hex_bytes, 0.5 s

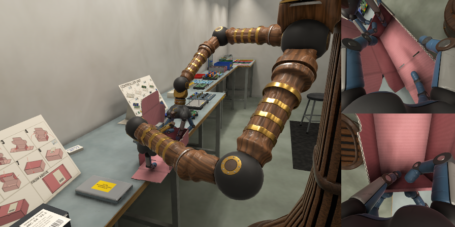R 16 527 1227, -10 99 -12, -44 7 90, 13, tips 0 0 179, 34 0 132, 4 32 130, -31 -2 130. L -73 488 1016, 20 64 74, 93 10 -34, 149, tips 0 85 179, 84 0 179, 0 -83 179, -75 0 178. Base. Camera 1362, -1 31 95, 100 4 0

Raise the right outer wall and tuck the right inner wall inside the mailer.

8207EB78F9BB9C27F8FFF8008008008008008007DA7F87FE7EF7FA7FA8008008008008008004098008008008008008007FB7F47F3800800800801803803
